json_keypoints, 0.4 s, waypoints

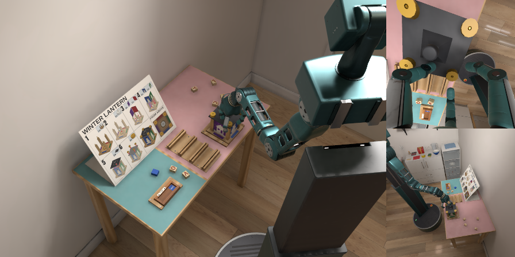R 500 141 137, 0 0 -100, -84 -54 0, 69, tips 0 -43 153, 37 21 153, -37 21 152. Base. Camera -589 433 1469, 62 -7 -78, -10 -99 1
{"arm": {"points": [500.3, 141.0, 256.6, 537.5, 165.1, 136.5, 462.8, 117.0, 136.6], "thumb": [0.0, -42.6, 152.5], "index": [37.0, 21.3, 152.7], "middle": [-37.1, 21.4, 152.4]}, "base": [0.0, 0.0, 0.000]}

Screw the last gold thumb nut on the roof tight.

{"arm": {"points": [500.2, 141.0, 272.6, 537.8, 165.4, 152.5, 462.4, 116.8, 152.6], "index": [37.3, 21.9, 152.7], "middle": [-37.7, 21.5, 152.3]}, "base": [-0.7, 0.0, 0.001]}
